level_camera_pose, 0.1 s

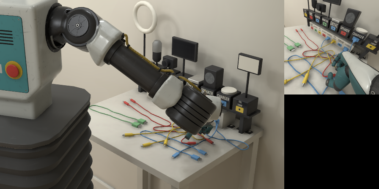R 172 776 1390, -37 92 17, 42 0 91, 12, tips 18 28 106, 17 66 108, 7 43 74, -10 41 66, -21 39 59. Base. Camera 809, 0 41 91, 100 -1 0
R543694598463592517542500591012t500500500i500500500m500500500r500500500l500500500 B500500500

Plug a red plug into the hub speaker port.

R543694598466591523556500583012r500500499
